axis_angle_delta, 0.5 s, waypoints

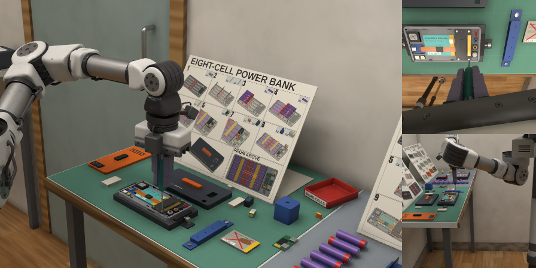R 599 -52 957, 0 0 -100, 48 -88 0, 14. Base. Camera 132 -912 1466, 51 77 -38, 84 -53 3

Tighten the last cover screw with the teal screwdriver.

position: -0.2 0.1 0.2; rotation: 0.00 0.00 1.00 68.4; gripper: 0.0
base: 0.0 0.0 0.0
